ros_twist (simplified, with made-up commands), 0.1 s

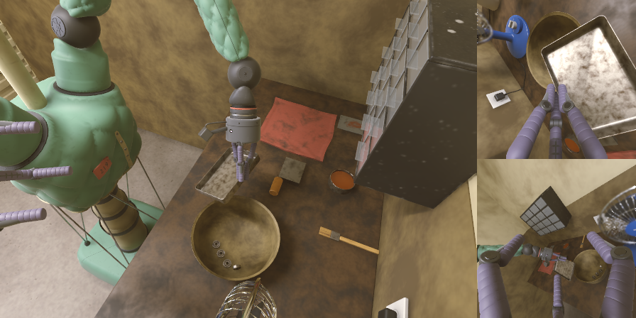R 438 -252 478, 83 55 -7, 54 -84 -12, 102. L 593 24 194, 22 -53 -82, -88 25 -40, 7. Camera 727 -358 767, -22 58 -78, 92 38 2

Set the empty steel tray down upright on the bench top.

right_twist: {linear: {x: 0.000, y: 0.000, z: 0.000}, angular: {x: 0.00, y: 0.00, z: 0.00}}
right_gripper: {position: 0.102}
left_twist: {linear: {x: -0.122, y: 0.135, z: -0.114}, angular: {x: -0.06, y: 0.60, z: 0.33}}
left_gripper: {position: 0.000}
